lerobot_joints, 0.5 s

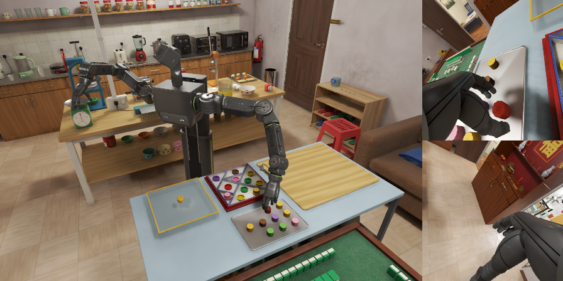R joints 52 117 -28 117 110 -69 13, 360 -439 400, 0 0 -100, 100 0 0, 81, tips 13 -10 103, 18 89 104, 3 90 105, -11 90 102, -24 88 86. L joints 81 99 -116 75 138 -28 -56, 347 644 49, 0 -1 -100, -100 0 0, 52, tips 13 -7 105, 20 -72 105, 5 -72 106, -9 -35 54, -18 -33 50. Torso joints 729. Base. Camera 1256 842 934, -76 -40 -50, -45 89 -4
{"right_j1.pos": 52.2, "right_j2.pos": 117.1, "right_j3.pos": -28.3, "right_j4.pos": 117.3, "right_j5.pos": 109.5, "right_j6.pos": -69.1, "right_j7.pos": 13.3, "right_grip.pos": 100, "right_thumb_x.pos": 12.5, "right_thumb_y.pos": -10.4, "right_thumb_z.pos": 103.3, "right_index_x.pos": 17.8, "right_index_y.pos": 89.0, "right_index_z.pos": 104.3, "right_middle_x.pos": 3.3, "right_middle_y.pos": 89.6, "right_middle_z.pos": 105.3, "right_ring_x.pos": -10.6, "right_ring_y.pos": 89.9, "right_ring_z.pos": 102.2, "right_little_x.pos": -23.7, "right_little_y.pos": 87.8, "right_little_z.pos": 85.8, "left_j1.pos": 80.8, "left_j2.pos": 99.5, "left_j3.pos": -115.7, "left_j4.pos": 75.5, "left_j5.pos": 138.4, "left_j6.pos": -28.4, "left_j7.pos": -55.8, "left_grip.pos": 65, "left_thumb_x.pos": 12.8, "left_thumb_y.pos": -6.7, "left_thumb_z.pos": 104.5, "left_index_x.pos": 19.5, "left_index_y.pos": -71.8, "left_index_z.pos": 105.3, "left_middle_x.pos": 5.3, "left_middle_y.pos": -71.6, "left_middle_z.pos": 105.5, "left_ring_x.pos": -8.5, "left_ring_y.pos": -34.8, "left_ring_z.pos": 54.3, "left_little_x.pos": -18.1, "left_little_y.pos": -32.8, "left_little_z.pos": 49.9, "t1.pos": 729.4, "forward.pos": 0.0, "left.pos": 0.0, "turn_left.pos": 0.0}

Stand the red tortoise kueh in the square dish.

{"right_j1.pos": 52.2, "right_j2.pos": 117.0, "right_j3.pos": -28.3, "right_j4.pos": 117.3, "right_j5.pos": 109.5, "right_j6.pos": -69.1, "right_j7.pos": 13.3, "right_grip.pos": 100, "right_thumb_x.pos": 12.5, "right_thumb_y.pos": -10.3, "right_thumb_z.pos": 103.3, "right_index_x.pos": 17.8, "right_index_y.pos": 89.0, "right_index_z.pos": 104.3, "right_middle_x.pos": 3.3, "right_middle_y.pos": 89.6, "right_middle_z.pos": 105.3, "right_ring_x.pos": -10.6, "right_ring_y.pos": 89.9, "right_ring_z.pos": 102.2, "right_little_x.pos": -23.7, "right_little_y.pos": 87.8, "right_little_z.pos": 85.8, "left_j1.pos": 80.9, "left_j2.pos": 97.4, "left_j3.pos": -117.4, "left_j4.pos": 73.0, "left_j5.pos": 140.6, "left_j6.pos": -26.8, "left_j7.pos": -55.9, "left_grip.pos": 62, "left_thumb_x.pos": 12.8, "left_thumb_y.pos": -9.2, "left_thumb_z.pos": 104.5, "left_index_x.pos": 19.5, "left_index_y.pos": -69.4, "left_index_z.pos": 105.3, "left_middle_x.pos": 5.3, "left_middle_y.pos": -69.0, "left_middle_z.pos": 105.6, "left_ring_x.pos": -8.6, "left_ring_y.pos": -34.3, "left_ring_z.pos": 54.6, "left_little_x.pos": -17.8, "left_little_y.pos": -32.9, "left_little_z.pos": 49.3, "t1.pos": 729.4, "forward.pos": 0.1, "left.pos": -0.1, "turn_left.pos": 0.0}
